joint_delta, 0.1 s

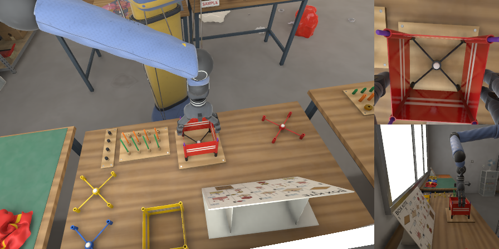R joints 86 39 -119 104 -61 -10 88, 679 -228 147, -1 -1 -100, 42 91 -1, 140, tips 0 -83 176, 15 80 178, -15 80 178. Torso joints 886. Base. Camera 1109 -499 869, -53 27 -80, 53 85 -7

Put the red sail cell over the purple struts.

R500499500500499500502509t500495500i500505500m500506500 B500500500
